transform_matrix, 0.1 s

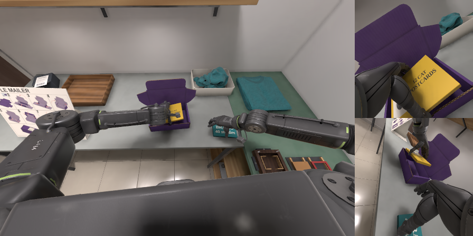R 374 -242 112, -1 1 -100, 71 71 0, 81, tips 13 -10 103, 18 89 104, 3 90 106, -11 90 102, -23 86 87. L 501 -3 113, 9 -22 -97, -100 -1 -9, 81, tips 12 15 100, 17 -99 98, 3 -99 100, -11 -98 99, -24 -91 84. Base. Head -6 57. Camera 123 -8 661, 53 -5 -84, -10 -100 0
right matrix: -0.708 0.706 -0.007 0.374 0.706 0.708 0.009 -0.242 0.012 0.002 -1.000 0.112; gripper: 0.081; thumb: 0.013 -0.010 0.103; index: 0.018 0.089 0.104; middle: 0.003 0.090 0.106; ring: -0.011 0.090 0.102; little: -0.023 0.086 0.087
left matrix: -0.010 -0.996 0.087 0.501 -0.976 -0.009 -0.217 -0.003 0.217 -0.087 -0.972 0.113; gripper: 0.081; thumb: 0.012 0.015 0.100; index: 0.017 -0.099 0.098; middle: 0.003 -0.099 0.100; ring: -0.011 -0.098 0.099; little: -0.024 -0.091 0.084
base: 0.000 0.000 0.000
head: -0.098 1.002

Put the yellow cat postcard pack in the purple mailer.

right matrix: -0.708 0.706 -0.007 0.374 0.706 0.708 0.009 -0.242 0.011 0.001 -1.000 0.113; ring: -0.010 0.090 0.102; little: -0.024 0.086 0.086
left matrix: -0.011 -0.996 0.087 0.501 -0.976 -0.009 -0.217 -0.001 0.217 -0.087 -0.972 0.113; thumb: 0.011 0.000 0.104; index: 0.017 -0.093 0.101; middle: 0.003 -0.096 0.100; ring: -0.009 -0.089 0.102
